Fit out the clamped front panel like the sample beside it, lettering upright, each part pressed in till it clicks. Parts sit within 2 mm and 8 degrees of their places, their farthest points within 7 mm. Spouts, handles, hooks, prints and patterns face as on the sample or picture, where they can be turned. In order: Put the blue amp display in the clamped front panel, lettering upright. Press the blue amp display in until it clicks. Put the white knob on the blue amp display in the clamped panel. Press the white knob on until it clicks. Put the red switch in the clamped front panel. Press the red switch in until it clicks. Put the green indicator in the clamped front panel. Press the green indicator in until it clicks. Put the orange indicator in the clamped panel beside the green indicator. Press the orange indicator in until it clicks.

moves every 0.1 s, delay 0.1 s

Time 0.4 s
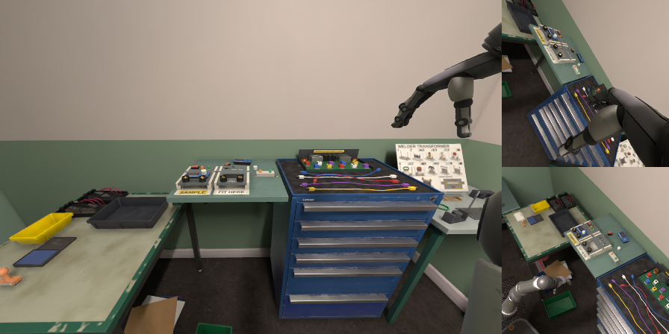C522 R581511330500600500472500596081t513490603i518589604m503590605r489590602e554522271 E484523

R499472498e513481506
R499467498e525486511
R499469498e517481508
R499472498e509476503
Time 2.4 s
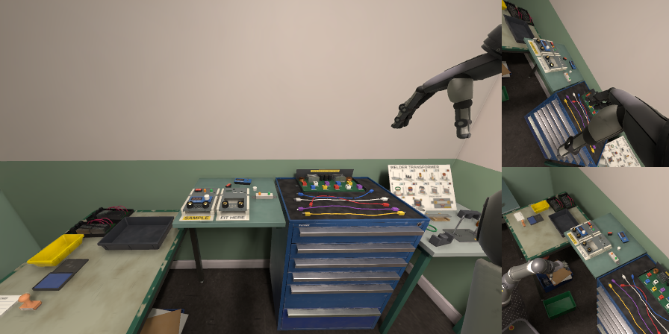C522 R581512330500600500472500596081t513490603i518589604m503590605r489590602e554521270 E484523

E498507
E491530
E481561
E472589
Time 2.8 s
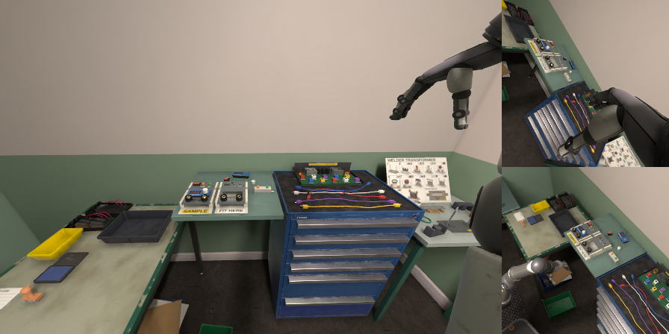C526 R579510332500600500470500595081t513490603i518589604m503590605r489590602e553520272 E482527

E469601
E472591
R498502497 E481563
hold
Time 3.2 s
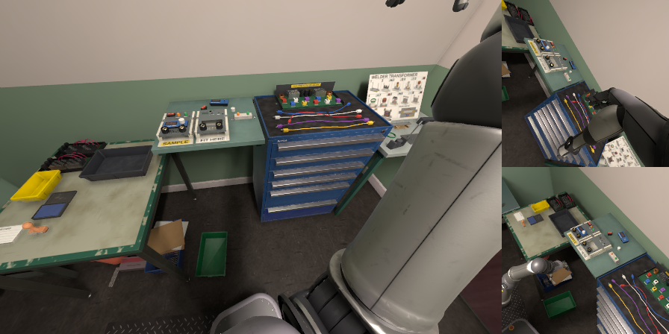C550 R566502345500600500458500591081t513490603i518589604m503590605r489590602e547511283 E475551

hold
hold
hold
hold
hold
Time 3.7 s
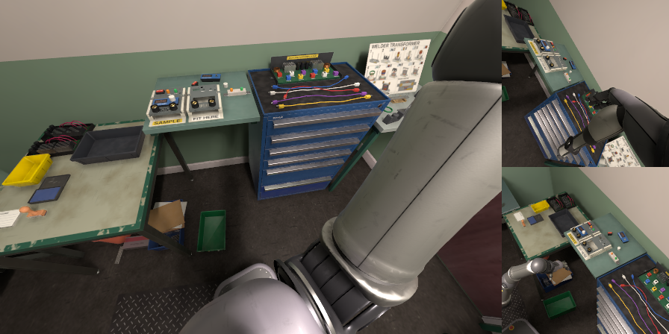C553 R564501347500600500457500590081t513490603i518589604m503590605r489590602e546510284 E474554

hold
B501498503
B503493510
B505486520
B508480529
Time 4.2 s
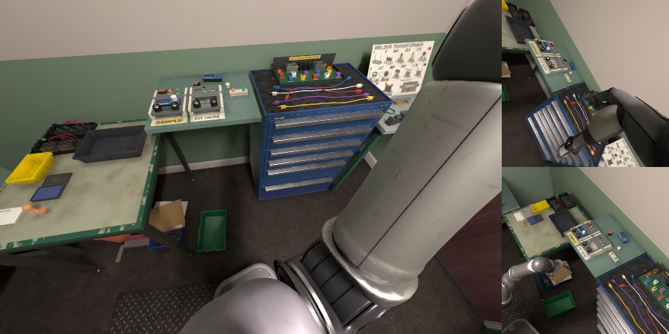C553 R564501347500600500457500590081t513490603i518589604m503590605r489590602e547510283 E474554

B510475537
B513470544
B515465552
B518461559
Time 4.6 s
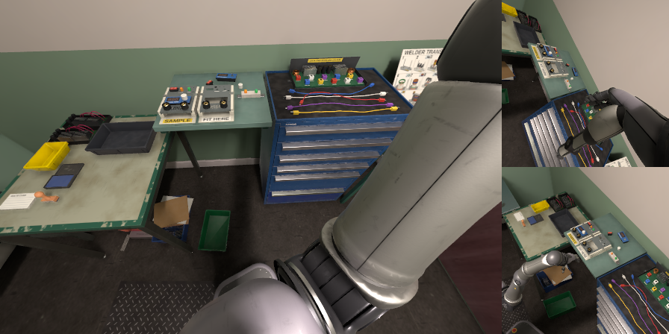C554 R563500344500600500457500590081t513490603i518589604m503590605r489590602e544509276 E474554

B520457565
R499507500 B521453569
B522450574
R496504494 B524448577
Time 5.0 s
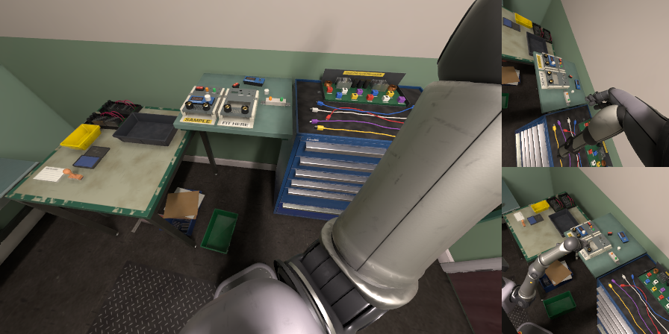C554 R563501344500600500457500590081t513490603i518589604m503590605r489590602e543508275 E474554

B525447580
R496505496 B525447581
B525446581
B525446580
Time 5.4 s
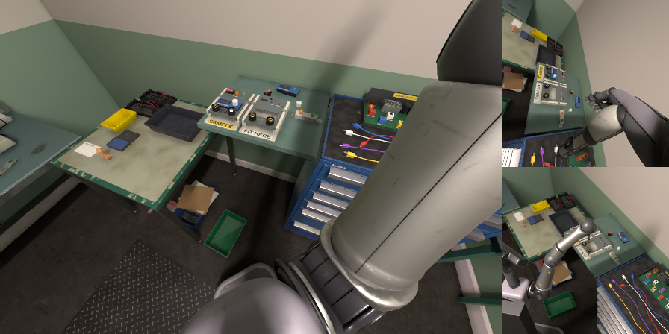C554 R562501343500600500457500590081t513490603i518589604m503590605r489590602e540507274 E474554

B524448579
B523450577
B522452574
B521454570
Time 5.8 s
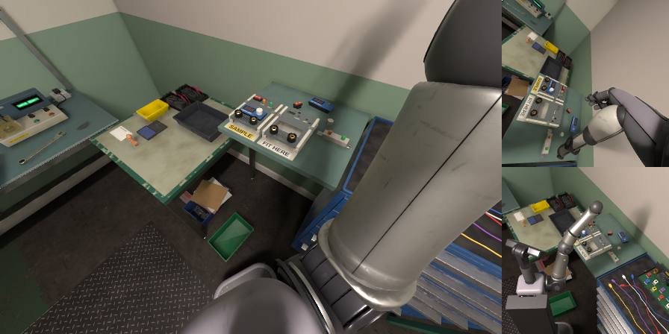C554 R559501344501600499457501590081t513490603i518589604m503590605r489590602e540507276 E474554

B519458564
B516461557
R502502495 B514465550
B512470544
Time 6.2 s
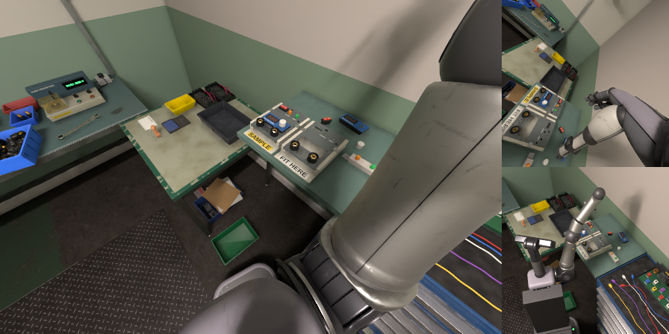C554 R563500343500600500457500590081t513490603i518589604m503590605r489590602e541507277 E474554

B510477536
B508483527
B505487519
R504502507 B503492510
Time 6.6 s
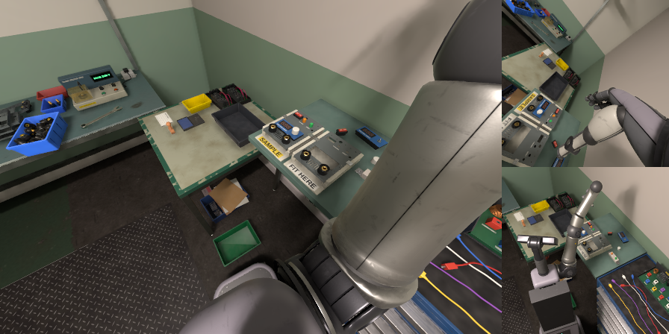C553 R563501346500600500457500590081t513490603i518589604m503590605r489590602e546508283 E474554

R502498501
hold
hold
hold
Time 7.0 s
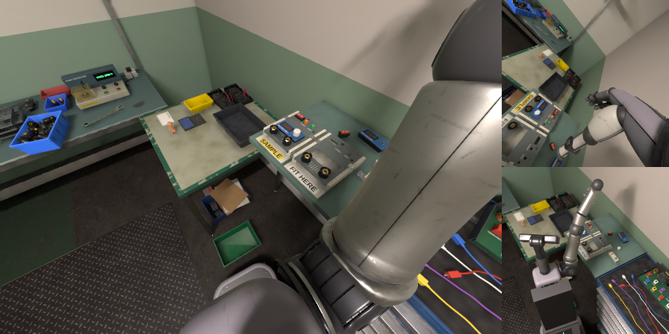C553 R564500346500600500457500590081t513490603i518589604m503590605r489590602e547509284 E474554

hold
hold
hold
hold
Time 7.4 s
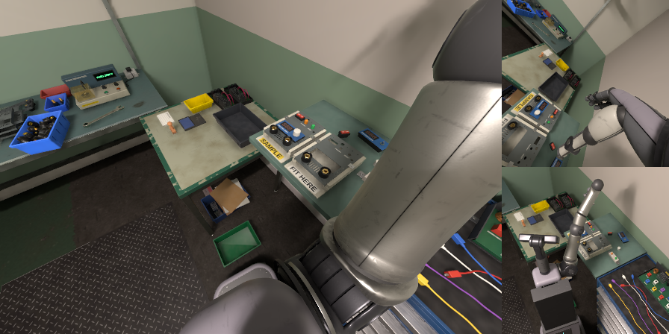C553 R564501347500600500457500590081t513490603i518589604m503590605r489590602e547509284 E474554

hold
Rr500499500
Ri501500500m501500500r500483501
Ri502500500r501456489
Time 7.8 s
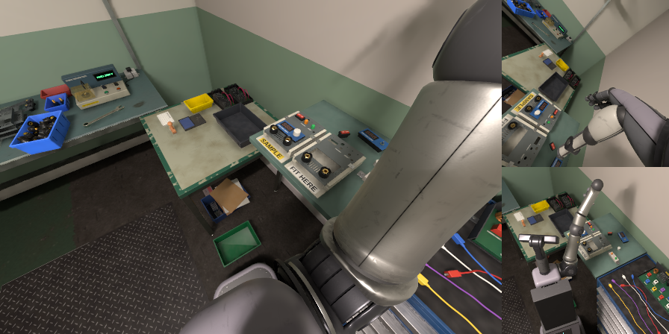C553 R564501346500600500457500590081t513490603i518589604m503590605r489589602e547509284 E474554

Rm502500500r502448464
Rr502465456
Rr501488467
hold
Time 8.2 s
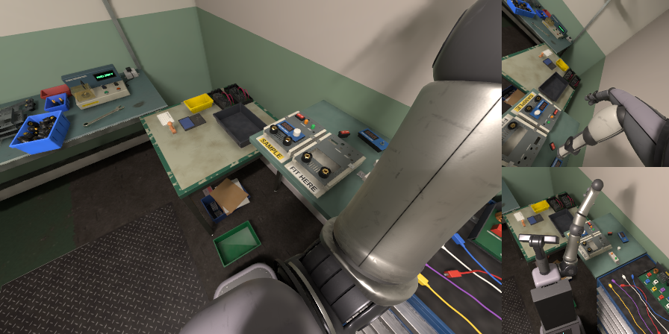C553 R564500346500600500457500590081t513490603i520589604m505590605r491534564e547509285 E474554

Rr500500495
B500500501
B500501511
B499502527
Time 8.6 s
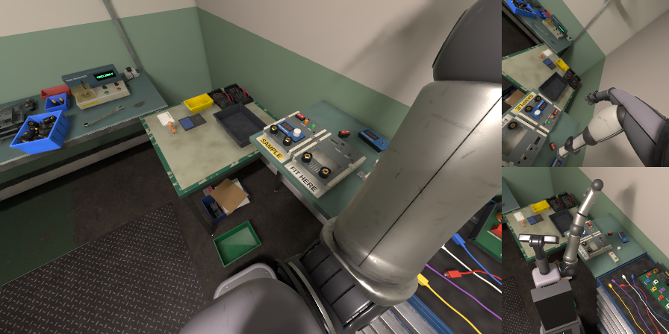C553 R564501346500600500457500590081t513489603i520589604m505590605r491533556e547509285 E474554

B499503540
B499503542
B499503532
hold
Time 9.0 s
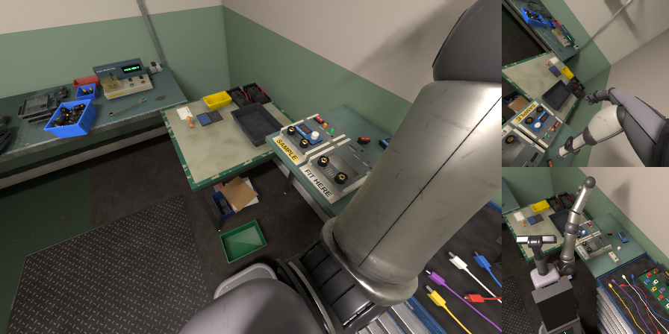C553 R564500346500600500457500590081t513489603i520589604m505590605r491533556e548509284 E474554

hold
hold
hold
hold
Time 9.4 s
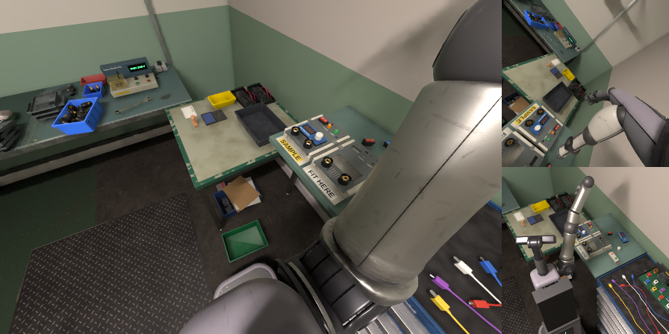C553 R564501347500600500457500590081t513489603i520589604m505590605r491533556e547509285 E474554

hold
hold
hold
Rt500501500i500499500m500499500
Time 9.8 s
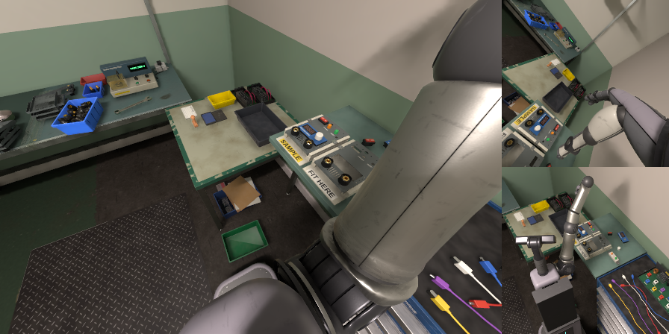C553 R564500346500600500457500590081t513489603i520589604m505590605r491533556e547509284 E474554

R501504499500503500500t500505501i500492501m500495500
R505511498500507500500t500505501
R511522497500513500500t500507501m500495500
R518534496500520500500m500495500
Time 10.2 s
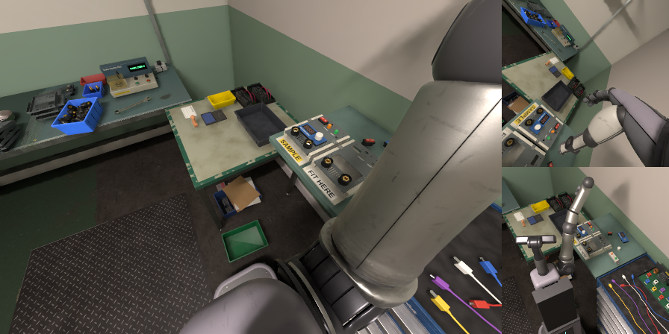C553 R565503346500600500461500592077t513494604i520581605m505585605r491533556e545508283 E474554

R526547494500527499500t500509501i500496500r500500499e452493487
R532557493500532499500t500501500i500499500r500501500e447501500
R535562492500536499500i500501500e449507509
R537565491500538499500e457510514
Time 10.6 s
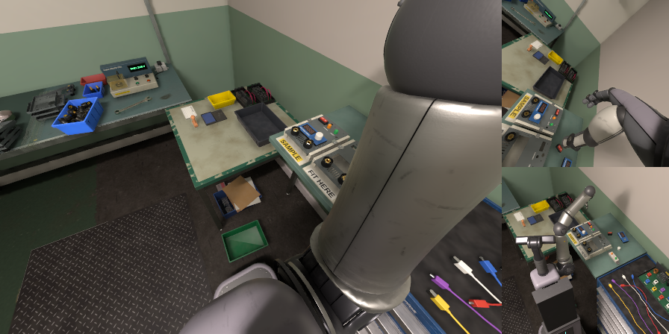C553 R574518345500600500489500599067t513500605i520579605m505581605r491534555e531505278 E474554

R538566490500539500500e466512517
R539567490500539500500r500499500e473515521
R538567491500539500500e479517526
R538567492499539499500e485519529
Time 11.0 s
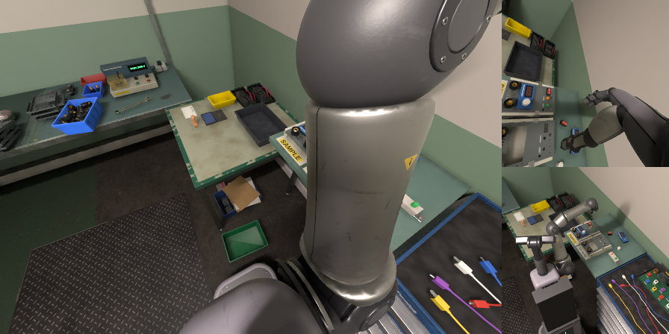C553 R586539343499600500532500595070t513499605i520581605m505581605r491534556e519509283 E474554

R537567492499539499500e491520530
R538566492499539499500e497523534
R538566491500538499500e501528539
R537565492500537499500
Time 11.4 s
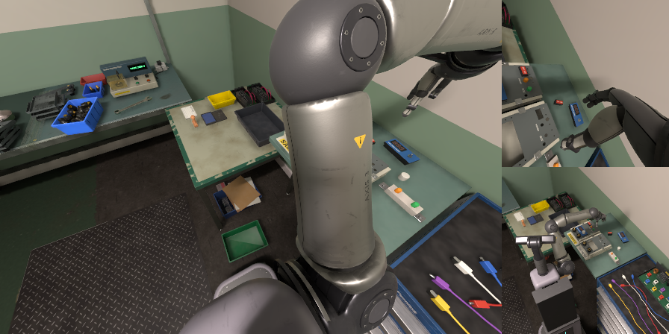C553 R599561341499600500569501573070t513499605i520581605m505581605r491533556e516515293 E474554

R534560492500535499500
R530553493500531499500
R523541494500524499500
R516529495500517499500
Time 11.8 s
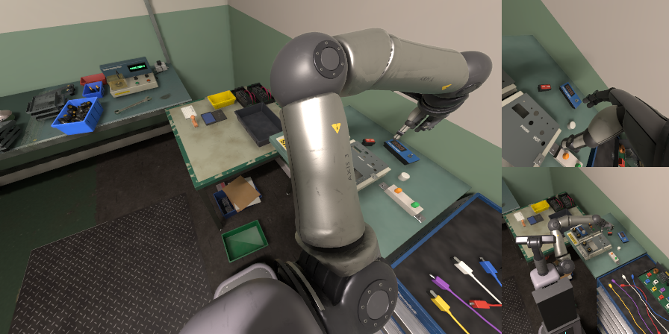C553 R610580338500600500591500542070t513499605i520581605m505581605r491533556e518525305 E474554

R509516497500510500500
R504508498
hold
R500500499500501500500
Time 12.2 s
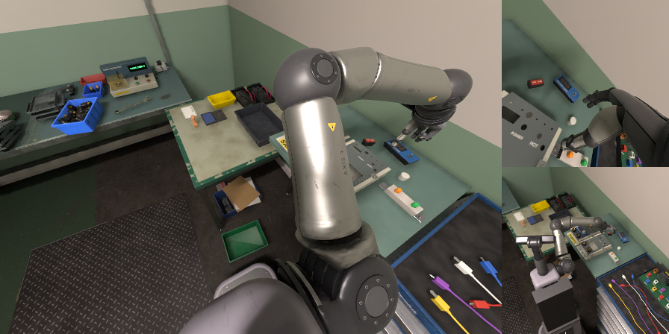C553 R613586337500600500595500531070t513499605i520581605m505581605r491533556e520531311 E474554

hold
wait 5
R498498498
hold
hold
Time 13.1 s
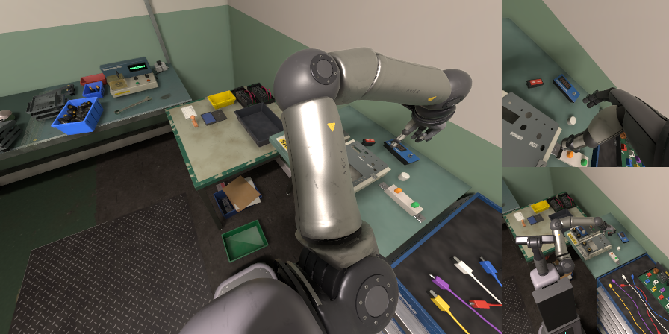C553 R613586337500600500595500530070t513499605i520581605m505581605r491533556e520531311 E474554

R499499499
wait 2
R502501502
R507502504e507505505
R516507510t500506501i500497501m500497500r500500499e517508509
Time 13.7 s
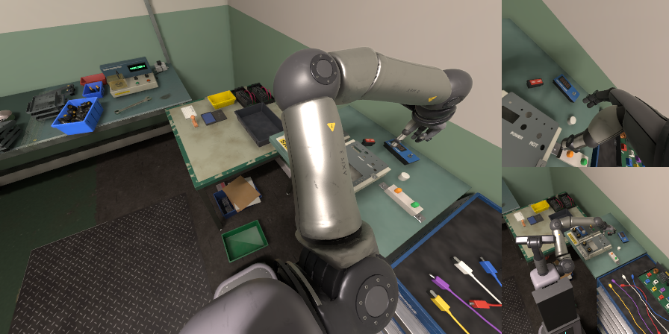C553 R613586337500600500595500530070t513499605i520581605m505581605r491533556e520531311 E474554

R525511515t500501500i500498500m500498500r500501500e527511512
R534517522501499500500t500507500i500496500m500496500r500501499e537515514
R540523526t500515500i500493500m500493500r500500498
R542528527t500498500i500501500m500501500r500500501
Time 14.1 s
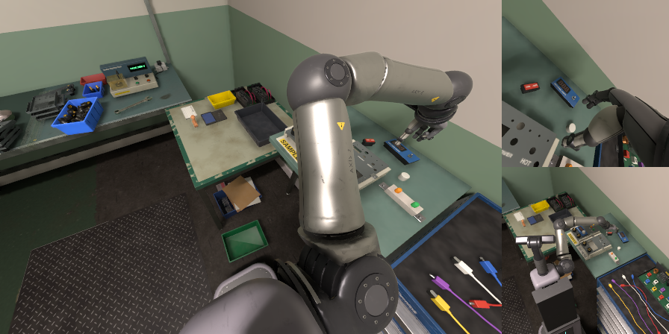C553 R620589342500600499595501530064t513502605i520578606m505578605r491534555e528534314 E474554

R542532527501499499500t500493499m500503500r500500501
R541535526
R538536524
R533535521
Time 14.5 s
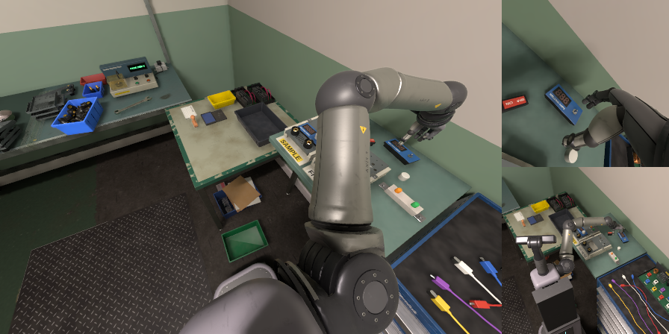C553 R634599351500600500595500531065t513501605i520578606m505579605r491534555e543542318 E474554

R527531517
R518523511
R510516506
R504509503
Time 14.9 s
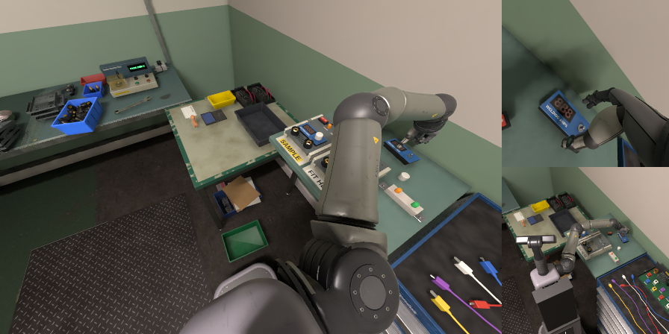C553 R644610357500600500595500532067t513500604i520579606m505579605r491534555e554552319 E474554

R501504501500499500500
hold
hold
hold
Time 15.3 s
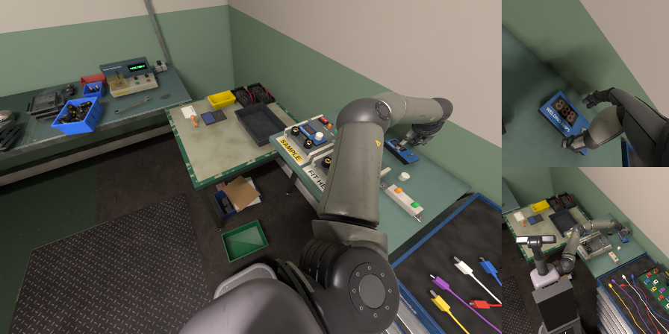C553 R645612358500600500595500532067t513500604i520579606m505579605r491534555e556554319 E474554

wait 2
R499501499
R500503499
R500508499
R500511499e501510502
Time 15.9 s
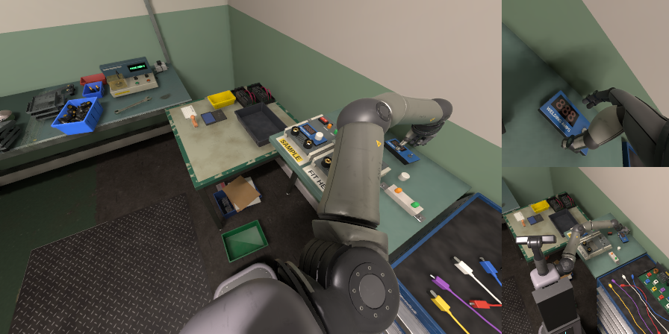C553 R645614358500600500595500532067t513500604i520579606m505579605r491534555e556554319 E474554

R499513499
R499512499t500506500i500497500m500496500
R499509499t500507500m500495500
R500506499t500507500i500497500m500495500
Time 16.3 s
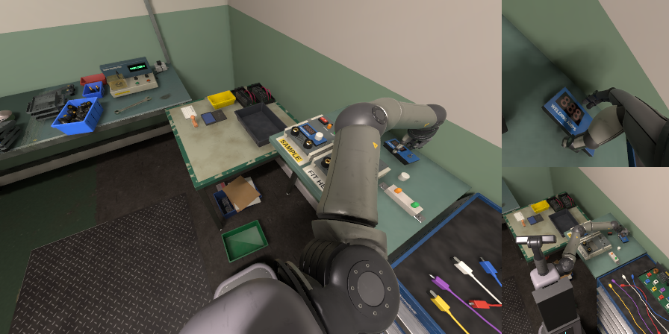C553 R645618358500600500595500532062t513503604i520577606m505577605r491534555e556557320 E474554

Rt500506500i500497500m500495500
R499501499t500506500i500496500m500495500
Rm500495500
Rt500499500i500496500m500501500
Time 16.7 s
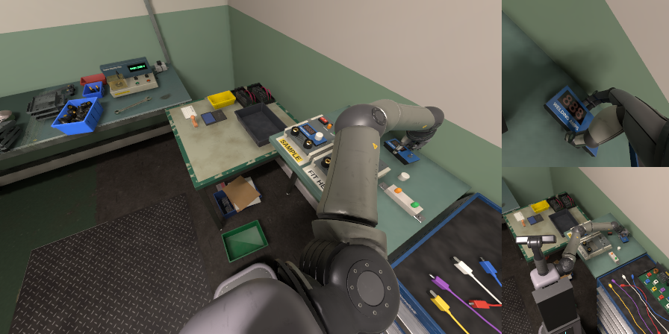C553 R645619358500600500595500532052t513508604i520573606m505572605r491534555e557558320 E474554

Rt500499500
Rt500505500i501500500m500498500
Rt501515499i500497500m500493499r500500498
Rt501523497i499492500m500489498
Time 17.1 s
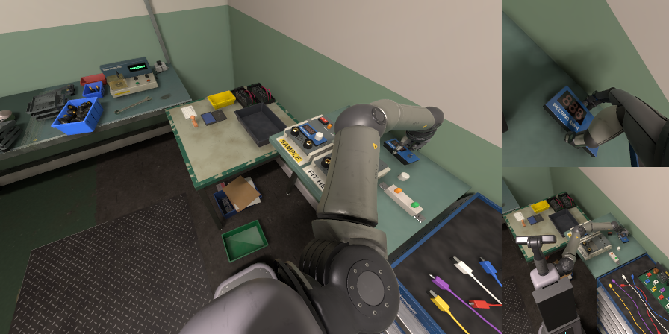C553 R645619358500600500595500532051t513508604i520572606m505572605r491534555e557558320 E474554

Rt501524496i499489499m500488497r500500498
Ri499488499m500486498r500500498
R499497499r500500498
R499494499t502524495r500500498
R497488498m499487497r500500498
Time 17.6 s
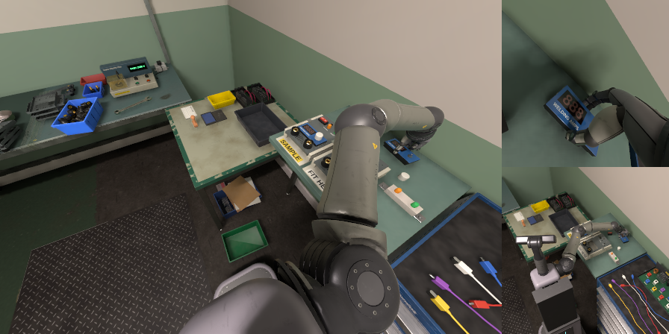C553 R645619358500600500595500532049t513510605i520571605m506571606r491534552e557558320 E474554

R493480497
R485474494r500500498
R474468490500499499500
R461468485500498499500t501524495r500501498
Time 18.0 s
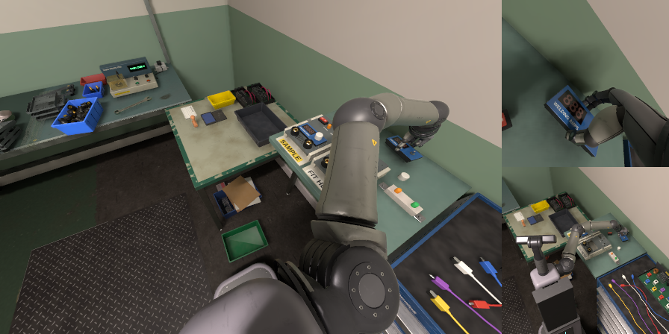C553 R641612356500600500595500533048t513510604i519571605m505571605r491534549e552552320 E474554

R450470481500496500500e451462494
R442475478500496500500e446463490
R438480476500496500500r500501499e443465486
R435484475500496500500e442468481
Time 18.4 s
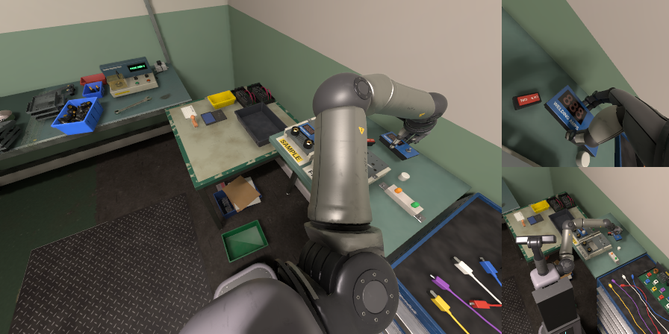C553 R627604351501600501593499536048t513510604i519571605m505571605r491535548e540542318 E474554

R434488474500495500500e443472477
R433492474499495501500
R432495474499495501500
R434498475499496501500
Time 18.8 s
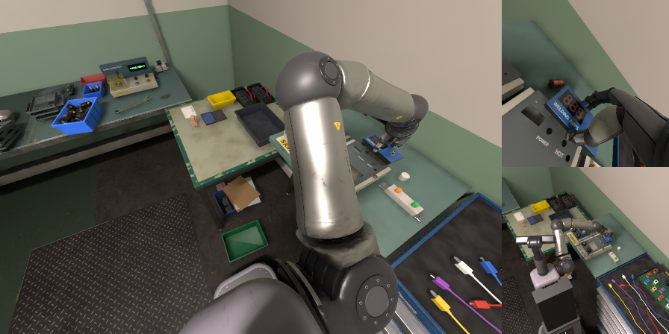C553 R606600344501600501591499541048t513510604i519571605m505571605r491536547e521532312 E474554

R436502476500496500500e447492468
R444506478500496500500
R456512482
R470514487
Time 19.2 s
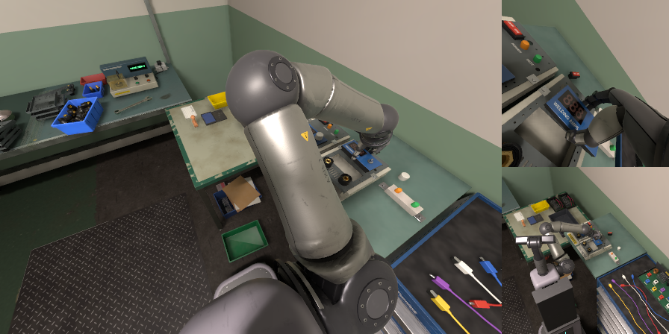C553 R587601337501600501589499545048t513510604i519571605m505571605r491536547e504528302 E474554

R483514492
R491510496
R496506498t500524495r500500499
hold
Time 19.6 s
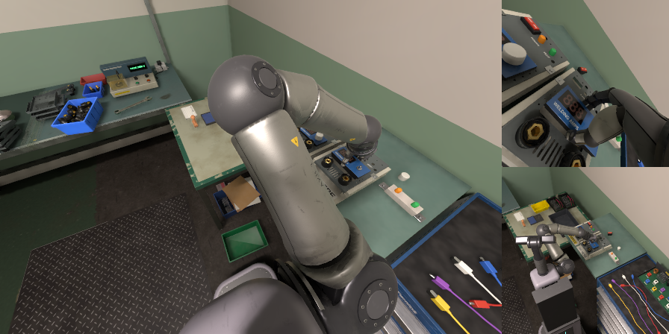C553 R581606334501600501589499546048t513510604i519571605m505571605r491536547e499528298 E474554

hold
R499500499500499500500
hold
R499499499
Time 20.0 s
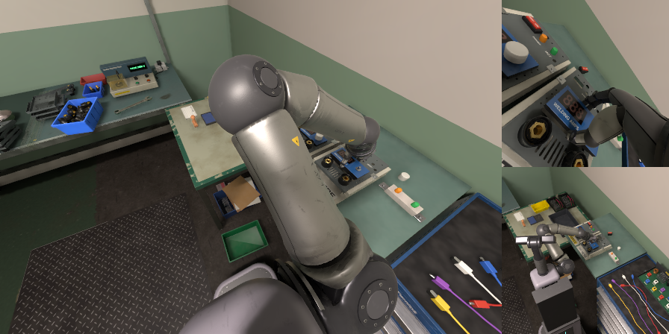C553 R581606334500600500589499546049t513510604i519571605m505571605r491536547e499528298 E474554

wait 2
R499499500
R499500500
R499502500
R499503500499499500500
R499504500
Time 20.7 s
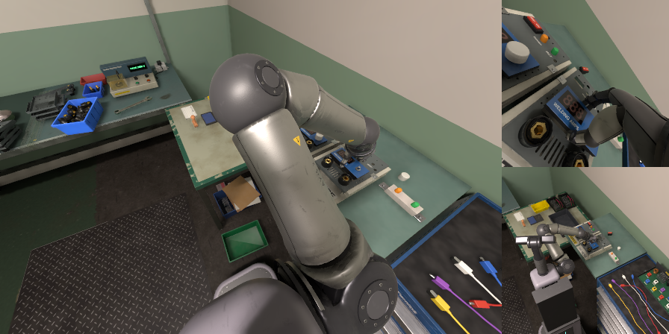C553 R581607335500600500589499546049t513510604i519571605m505571605r491536547e500528298 E474554

R499505500
R499506499
R499506499
R499506499
